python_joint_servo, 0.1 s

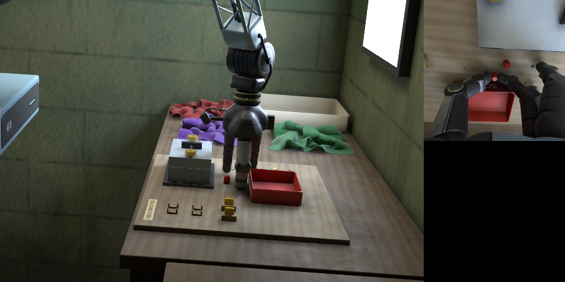R joints -8 45 23 109 -32 32 -34, 624 272 836, 1 0 -100, 6 100 0, 10, tips 0 -17 176, 30 94 176, 0 16 178, -30 94 176. Torso joints 518. Camera 444 -1261 1326, 7 96 -26, 100 -5 7
arm.servo_j([-0.136, 0.783, 0.402, 1.910, -0.552, 0.553, -0.599])
arm.gripper.move(0.010)
arm.move_thumb(0.000, -0.017, 0.176)
arm.move_index(0.030, 0.094, 0.176)
arm.move_middle(0.000, 0.016, 0.178)
arm.move_ring(-0.030, 0.094, 0.176)
torso.move(0.518)

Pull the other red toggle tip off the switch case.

arm.servo_j([-0.138, 0.785, 0.399, 1.911, -0.554, 0.547, -0.596])
arm.gripper.move(0.000)
arm.move_thumb(0.000, -0.012, 0.174)
arm.move_index(0.030, 0.095, 0.176)
arm.move_middle(0.000, 0.006, 0.174)
arm.move_ring(-0.030, 0.095, 0.176)
